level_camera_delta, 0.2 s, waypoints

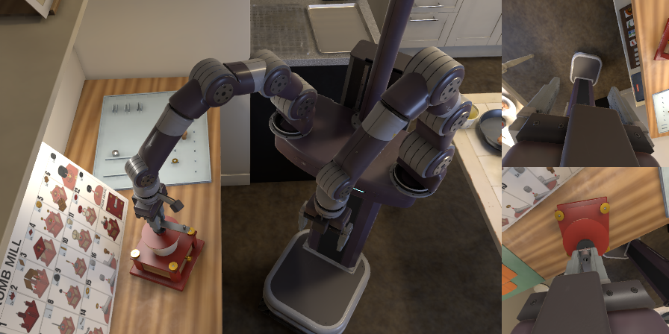R -259 1059 652, 0 100 0, 29 0 96, 21. L 178 956 549, 0 100 0, -85 0 53, 94. Base. Camera 1292, 0 78 62, 100 0 0

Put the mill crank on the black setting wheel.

R501506500500500500479 L500500500 B500500500
